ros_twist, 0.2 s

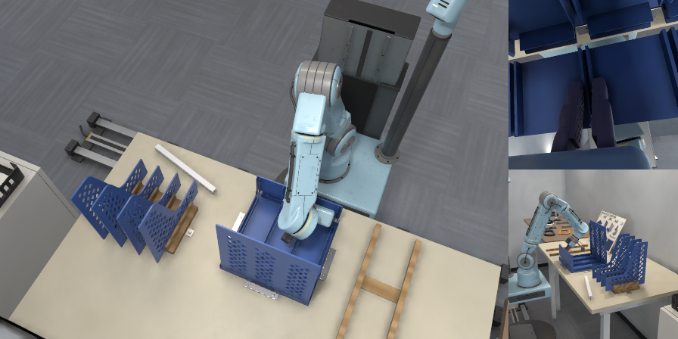R 329 15 92, -63 -1 -78, 1 -100 1, 10. Base. Camera 912 112 1252, -47 -21 -86, -40 92 -1

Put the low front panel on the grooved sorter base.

twist: {linear: {x: 0.000, y: 0.000, z: -0.008}, angular: {x: 0.00, y: 0.00, z: 0.00}}
gripper: {position: 0.000}
cmd_vel: {linear: {x: 0.000, y: 0.000}, angular: {z: 0.00}}
